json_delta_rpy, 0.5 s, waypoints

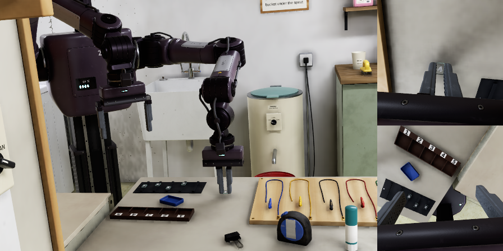R 531 -6 233, 0 0 -100, 0 -100 0, 110. L 553 252 22, 0 0 -100, -54 -84 0, 11. Camera 1780 -293 542, -91 33 -24, 36 93 -8

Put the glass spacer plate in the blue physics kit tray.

{"right": {"position": {"x": 0.0, "y": -0.5, "z": 0.2}, "rotation": {"roll": 0.1, "pitch": -0.1, "yaw": 0.0}}, "left": {"position": {"x": -17.9, "y": -70.4, "z": 30.7}, "rotation": {"roll": 0.2, "pitch": 0.3, "yaw": -13.4}, "grip": 0.08}}
